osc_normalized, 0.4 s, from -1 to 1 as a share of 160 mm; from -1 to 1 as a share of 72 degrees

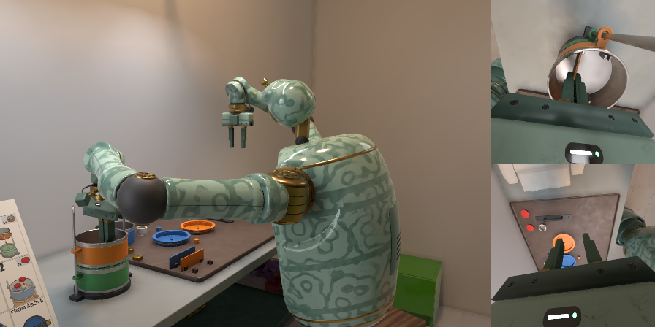R 464 -354 308, -1 0 -100, -100 -1 1, 36. L 530 316 116, -1 0 -100, 99 -16 -1, 2. Base. Camera -138 1113 462, 36 -92 -14, -93 -36 1

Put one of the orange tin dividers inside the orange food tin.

[0.000, 0.000, 0.000, 0.000, 0.000, 0.000, 0.35, 0.004, 0.000, -0.025, 0.000, 0.000, 0.000, 1.00, 0.000, 0.000, 0.000]
